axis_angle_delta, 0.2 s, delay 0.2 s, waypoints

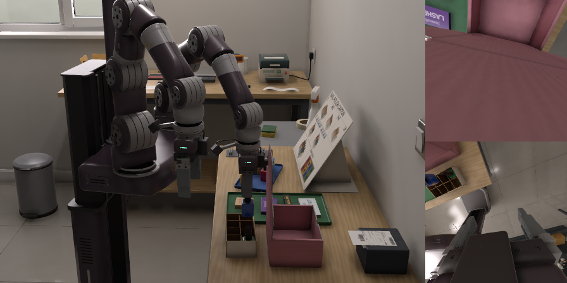R 259 -361 290, 0 0 -100, 0 -100 0, 94. L 363 -132 172, -1 1 -100, 19 -98 -1, 16. Base. Camera 558 -1494 821, -20 92 -34, 98 21 -1

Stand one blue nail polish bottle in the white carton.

right position: 0.0 0.1 0.0
left position: 0.3 -1.0 -2.8; rotation: -0.45 -0.17 0.88 0.4; gripper: 0.0
base: 0.0 0.0 0.0
